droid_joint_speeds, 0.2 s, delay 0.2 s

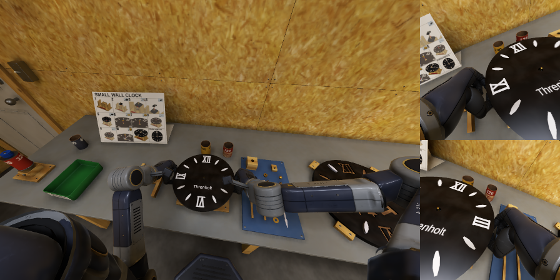R joints 35 84 -115 124 27 -68 120, 402 -44 95, 4 31 -95, 100 -9 1, 0, tips 16 41 106, 19 50 107, 7 45 63, -10 43 56, -22 42 51. L joints 66 -1 -49 127 21 -91 1, 401 201 95, 3 -31 -95, -100 -9 0, 0, tips 16 -41 106, 19 -50 107, 6 -45 63, -10 -43 56, -22 -42 51. Torso joints 651. Base. Camera 114 12 635, 70 10 -70, 15 -99 0

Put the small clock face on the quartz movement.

[0.00, 0.00, 0.00, 0.00, 0.00, 0.00, 0.00, 1.00, 0.000, 0.000, 0.000, 0.000, 0.000, 0.000, 0.000, 0.000, 0.000, 0.000, 0.000, 0.000, 0.000, 0.000, 0.000, 0.00, 0.01, 0.00, 0.00, 0.00, 0.00, 0.01, 0.99, 0.000, 0.000, 0.000, 0.000, 0.000, 0.000, 0.000, 0.000, 0.000, 0.000, 0.000, 0.000, 0.000, 0.000, 0.000, -0.001, 0.000, 0.000, 0.00]
